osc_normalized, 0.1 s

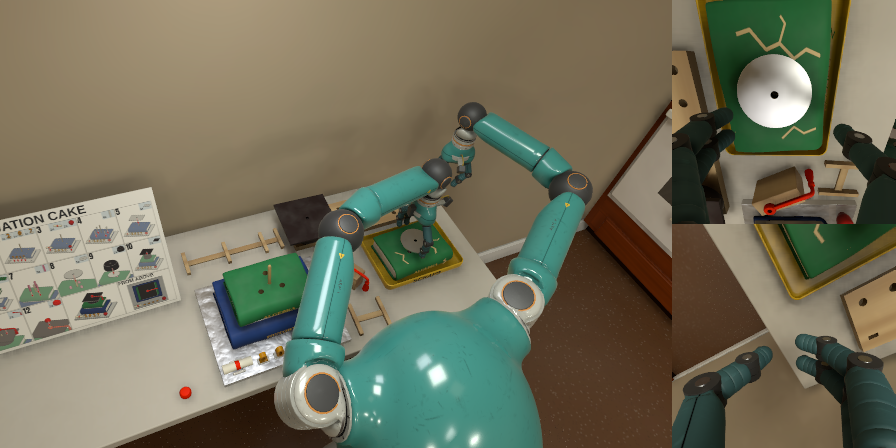R 539 -425 141, 0 -1 -100, 47 88 -1, 21, tips 0 -20 145, 12 19 146, -12 19 146. L 422 -240 109, 0 1 -100, -100 9 0, 96, tips 0 57 145, 12 -56 147, -12 -56 147. Base. Camera -190 426 1133, 54 -37 -76, -45 -89 11

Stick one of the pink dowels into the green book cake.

[0.000, 0.000, 0.000, 0.000, 0.000, 0.000, 0.66, 0.000, 0.000, 0.000, 0.000, 0.000, 0.000, 0.000, 0.000, 0.000, 0.000, 0.000, 0.000, 0.000, 0.000, 0.000, -0.53, 0.000, 0.000, 0.000, 0.000, 0.000, 0.000, 0.000, 0.000, 0.000, 0.000, -0.058, 0.021]
